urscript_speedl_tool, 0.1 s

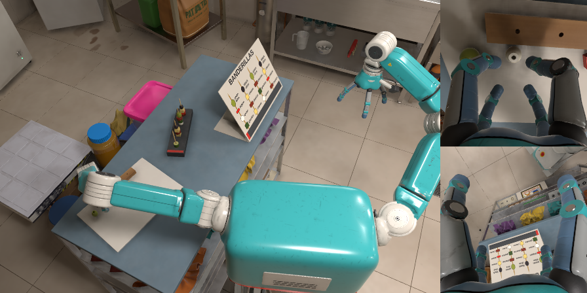R 436 878 884, 0 100 0, -99 0 12, 126, tips 0 -73 123, 72 0 123, 0 72 123, -72 0 123. L -524 1266 736, 1 100 1, -17 -1 99, 46, tips 0 30 124, 30 0 124, 0 -30 123, -30 0 123. Base. Camera 1313, -4 78 62, 100 5 0

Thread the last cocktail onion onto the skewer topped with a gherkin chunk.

speedl(in_tool([0.000, 0.000, 0.000, 0.00, 0.00, 0.00]), a=5) # right
rq_move(0) # right
set_thumb([0.000, 0.000, 0.000]) # right
set_index([0.000, 0.000, 0.000]) # right
set_middle([0.000, 0.000, 0.000]) # right
set_ring([0.000, 0.000, 0.000]) # right
speedl(in_tool([-0.003, -0.001, 0.060, 0.00, 0.00, 0.00]), a=5) # left
rq_move(161) # left
set_thumb([0.000, 0.000, 0.000]) # left
set_index([0.000, 0.000, 0.000]) # left
set_middle([0.000, 0.000, 0.000]) # left
set_ring([0.000, 0.000, 0.000]) # left
set_base([0.000, 0.000, 0.00])
